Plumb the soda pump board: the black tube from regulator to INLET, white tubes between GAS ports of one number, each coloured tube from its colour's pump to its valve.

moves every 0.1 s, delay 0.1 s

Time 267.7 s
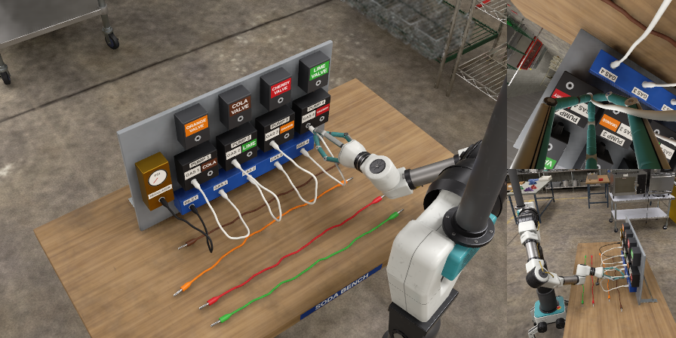C546 R546828599446524581417500445004t500493700i508505699m493504700e666775527

Rt500521491i476486488m525485487
R498499500t500525489i471483485m530483484
R497500501t500526488i470483484m531482483
R494500504
R492500507
R490500511
R488500515
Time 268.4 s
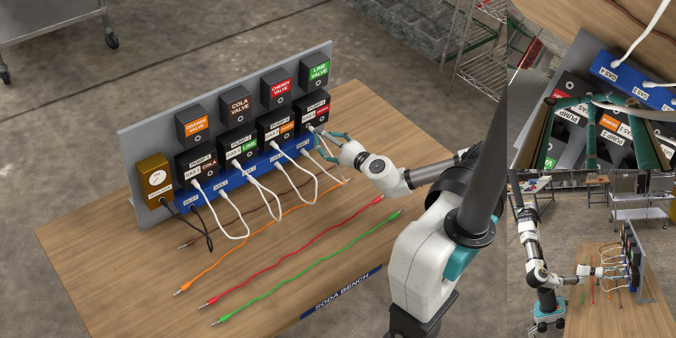C546 R546828599446524581417500445003t500494699i508505699m494504699e666776527

R486500518
R484500521
hold
hold
R494500506t500525490i472484486m528484486
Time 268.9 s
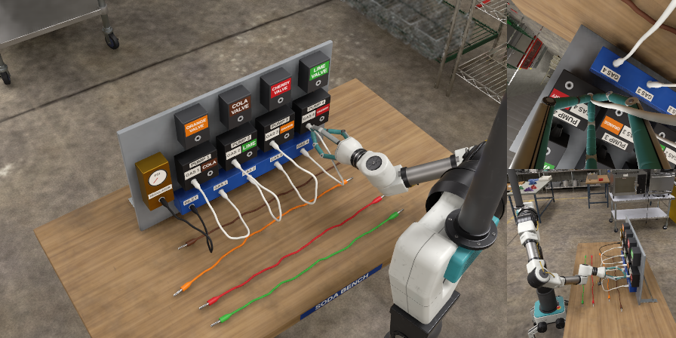C546 R544828602446524581417500445003t500493698i508504698m494503698e663777527

R496501503
R498501500t500527489i470483485m530483485
R499501498
hold
hold
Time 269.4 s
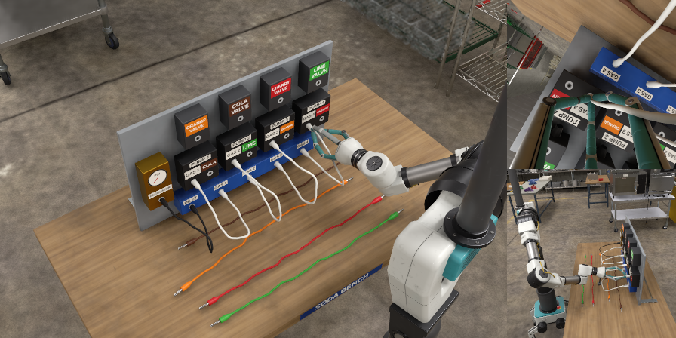C546 R545828602446524581417500445003t500493699i508504698m494503698e664777527

hold
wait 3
R497500500t500519492i477488489m523487489
Rt500500498i496498497m504498497
R499500498t500484501i511507501m487508501
R504498491t500481501i515510501m483510501
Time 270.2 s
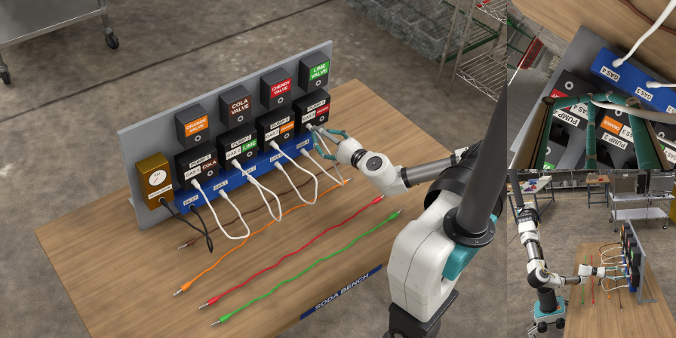C546 R544828602446524581417500445005t500491698i509504698m493503698e664777527

R511494481t500483501i515510502m483511502
R519488467500499500500t500494500i507504500m493504500e521477501
R524483453500498499500t500501500i501500500m499501500
R519483438498493498500t500502500
R510485426496489497500
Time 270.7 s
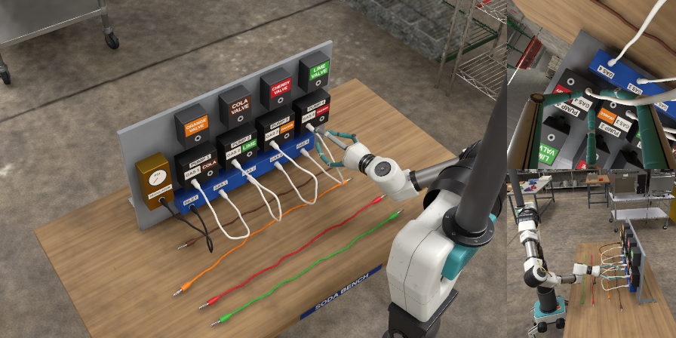C546 R549826592445525580417500444041t500474699i523513699m476514699e669772527

R494491420494484495500
R480498419493480494500
R469504421493476492500
R462507424492474490500
R458509426492472488500e489502508
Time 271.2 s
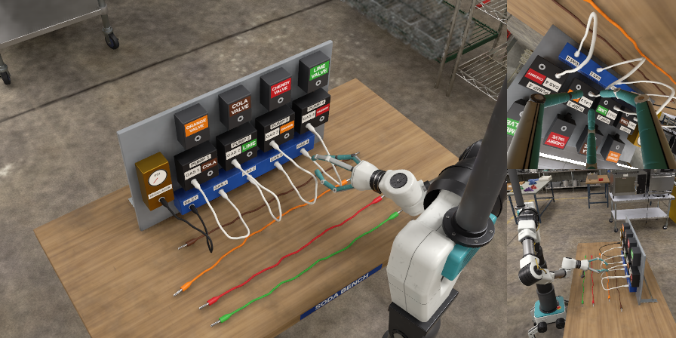C546 R543825561431536563433500426040t500474699i523513699m477514699e675765527

R456509429491471486500
R456509433492471484500
R457509438492471483500
R458509441493472482500
R460508444495473480500
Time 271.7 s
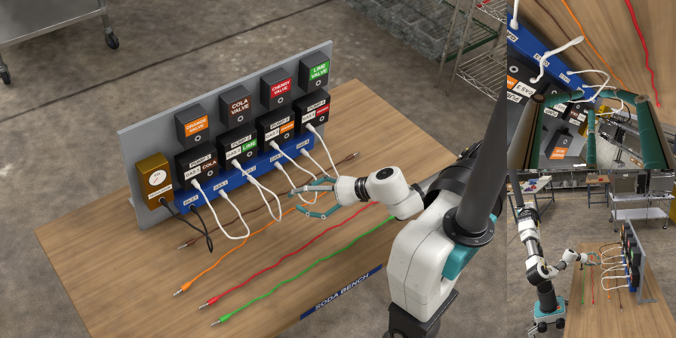C546 R525831533422556529465501406040t500474699i523513699m477514699e667769531

R460509445496474478500
R459509443498474476500
R457510440499473474500
R455511436501472471500
R452513433503471469500
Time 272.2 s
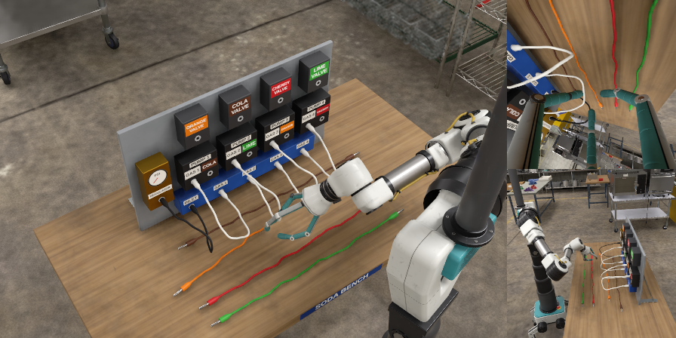C546 R508836511437578501499501400040t500474699i523513699m477514699e642774541

R451514430505471468500
R449515427508472469500
R449518425510474470500
R450522426511476473500
R452525429511479476500
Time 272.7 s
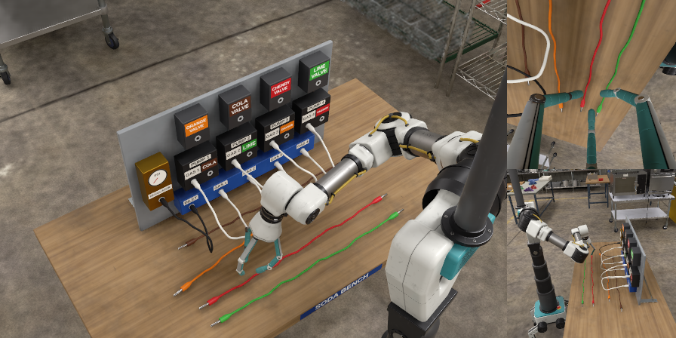C546 R490845484476597491536501407040t500474699i523513699m477514699e590775541

R459529438510483481500
R468531449508487487500
R479530465505492492500
R488526479
R494517489
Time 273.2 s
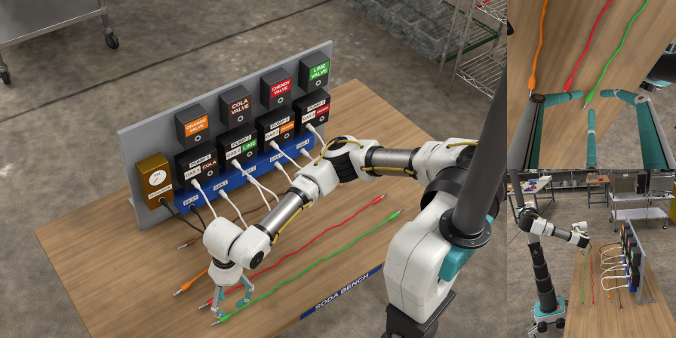C546 R477857464500600499554500416040t500474699i523513699m477514699e553774518

hold
hold
hold
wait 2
R500500499501500500500
R500503498t500505500i496498500m504498500
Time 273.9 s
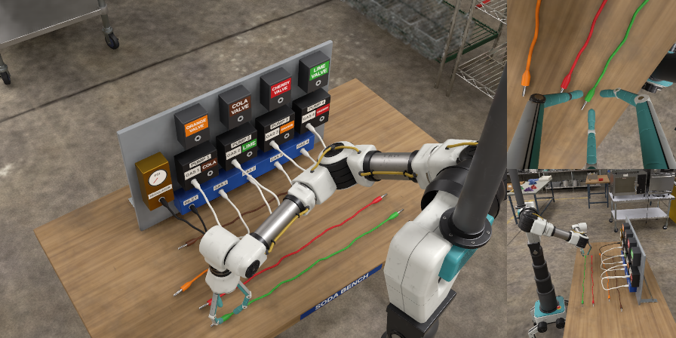C546 R476860462500600500555500416040t500474699i523513699m477514699e551775514

R500508497501499500500
R500513497t500505500i496498500m504498500
R501516498m502498500
R501516498t500510497i488493496m512493496
R500515499t500502499i497498499m503498499
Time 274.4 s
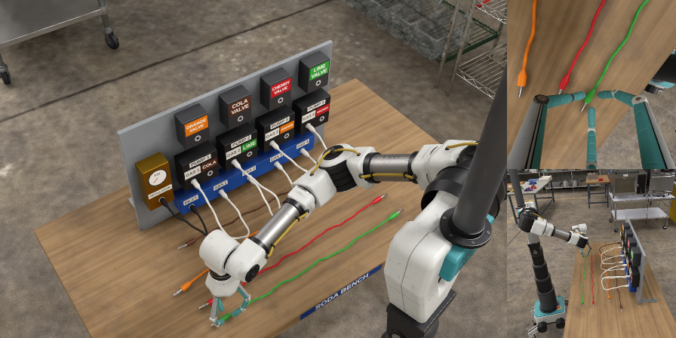C546 R476864462500600500555500417029t500480699i518511699m481511699e551777513

R500512499t500497501i502501501m498501501
hold
hold
hold
hold
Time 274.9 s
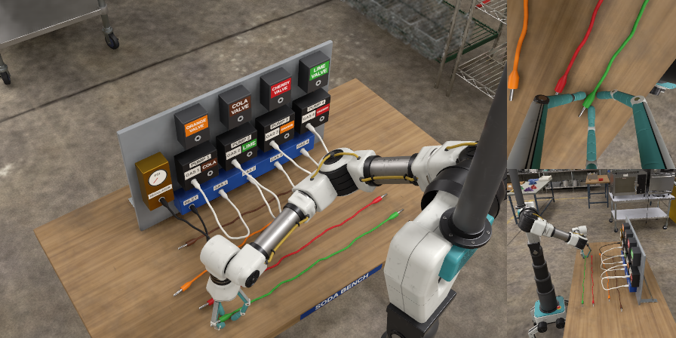C546 R476868462500600500555500417026t500480699i517510699m483510699e551778511

hold
Rt500503500i498499500m501499500
Rt500505500i496498500m503498500
hold
Rt500505500i496498500m504498500
Rt500499500i496498500m499500500
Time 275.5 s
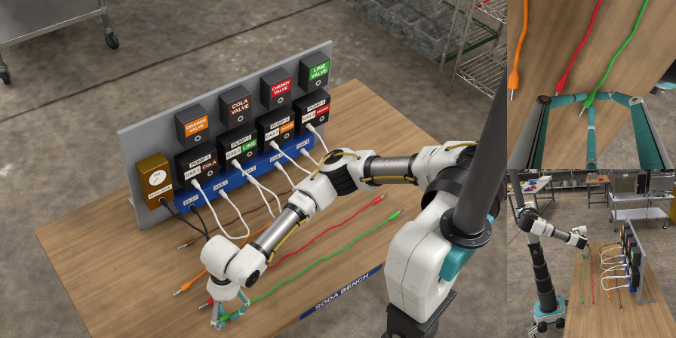C546 R476868462500600500555500417020t500484700i513508699m485509699e551778511

Rt500501500i500499500m500499500
Rt500510497i490493496m511493496
Rt500520492i479488490m523487490
R500499499t500526489i471483485m529483486
R501491500t500526489i478482488m518484490
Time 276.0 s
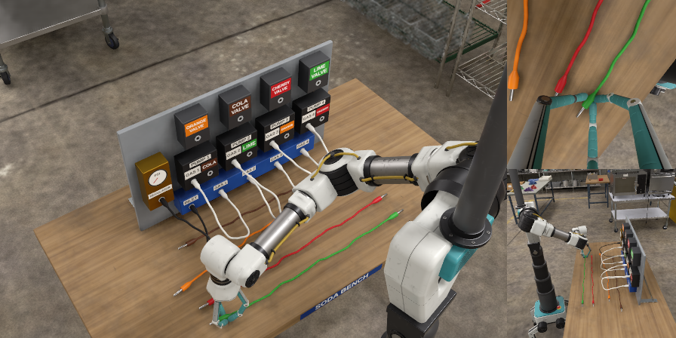C546 R476868462500600500555500417009t500486699i505508697m496507696e551778511

R501480504i482480489m514482492
R503466511500501500500t500523491i482479489
R506455519499503501500i483478489m513481492
R510445530499509501500e514476537
R514438539499515502500i485478489m513482492
